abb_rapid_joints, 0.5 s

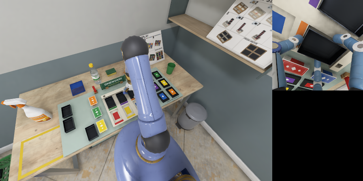R joints 7 40 -7 113 7 28 -19, 475 -98 41, 0 -2 -100, 100 1 0, 72, tips 0 -43 146, 39 22 146, -38 22 147. Torso joints 545. Base. Camera 4 117 780, 52 -28 -81, -47 -88 0
MoveAbsJ [7.5,39.8,-6.5,112.6,7.1,27.8,-19.3], vmax, fine, tool0;
g_MoveTo 71.9;
Set_thumb [0.0,-43.4,146.2];
Set_index [38.9,22.2,146.2];
Set_middle [-38.0,21.7,146.6];
Set_torso [544.8];
Set_base [0.0,0.0,0.0];

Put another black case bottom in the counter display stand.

MoveAbsJ [7.1,40.2,-6.8,112.5,6.9,27.8,-19.0], vmax, fine, tool0;
g_MoveTo 78.3;
Set_thumb [0.0,-46.8,146.3];
Set_index [41.3,23.4,146.9];
Set_middle [-40.8,22.8,146.8];
